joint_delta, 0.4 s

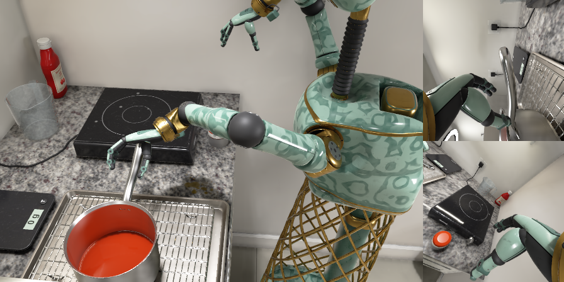R joints 150 33 86 93 110 98 -119, 351 -107 308, 0 0 -100, 100 0 0, 81, tips 13 -10 103, 18 89 104, 3 90 105. L joints 136 33 37 97 54 80 -112, 507 330 169, 9 73 -67, -92 -20 -35, 55, tips 13 -5 105, 18 -73 106, 4 -73 105. Torso joints 744. Camera 108 884 809, 24 -72 -65, -95 -31 0

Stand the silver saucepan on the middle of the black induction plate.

R500500500499500500500500 L496499498502497500506501t500500500i500500500m500500500
